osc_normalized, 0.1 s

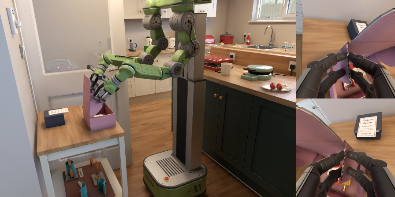R 608 -60 993, 63 41 -65, 25 -91 -34, 0, tips 18 -6 148, 18 10 146, -18 9 147, -18 -7 148. L 606 148 993, 63 -42 -66, -26 -91 33, 0, tips 19 9 147, 18 -7 147, -18 -7 147, -18 8 148. Base. Camera 836 1347 1394, -39 -86 -33, -91 42 -3

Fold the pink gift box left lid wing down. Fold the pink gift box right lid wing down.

[-0.035, 0.002, -0.023, 0.031, -0.097, 0.024, 1.00, 0.000, 0.000, 0.000, 0.000, 0.000, 0.000, 0.000, 0.000, 0.000, 0.000, 0.000, 0.000, -0.040, -0.005, -0.024, -0.017, -0.090, -0.027, 1.00, 0.000, 0.000, 0.000, 0.000, 0.000, 0.000, 0.000, 0.000, 0.000, 0.000, 0.000, 0.000, 0.000, 0.000, 0.000]
